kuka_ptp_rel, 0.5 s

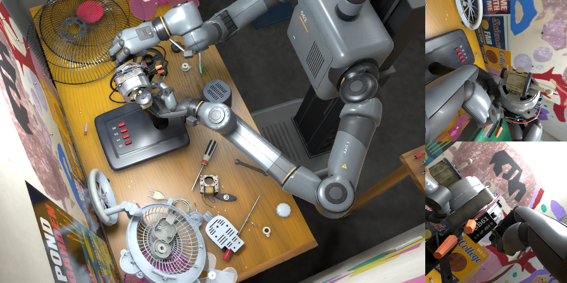R joints 43 12 -21 109 -9 -77 20, 676 -88 391, 64 -10 -77, 76 22 61, 0, tips 15 45 121, 24 50 124, 6 49 121, -14 43 56. L joints 59 68 -66 120 13 -19 -140, 619 0 372, 41 -86 31, -59 2 81, 1, tips 18 -33 108, 25 -55 109, 6 -45 64, -13 -42 57. Torso joints 594. Base. Camera 675 587 1384, -16 -35 -93, -94 33 4

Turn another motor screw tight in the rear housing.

R: PTP_REL {A1 0.21, A2 -0.05, A3 -0.01, A4 -0.13, A5 0.02, A6 -0.11, A7 -0.01}
R: GRIP(0.2)
L: PTP_REL {A1 8.79, A2 3.00, A3 -3.54, A4 4.20, A5 21.27, A6 -4.94, A7 4.70}
L: GRIP(3.9)
L: SET_thumb({thumb_x -1.0, thumb_y -1.1, thumb_z -0.6})
L: SET_index({index_x 0.4, index_y -2.8, index_z -0.2})
L: SET_middle({middle_x 0.0, middle_y 1.3, middle_z 9.1})
L: SET_ring({ring_x 0.2, ring_y 1.3, ring_z 8.0})
SET_torso({t1 -1.0})
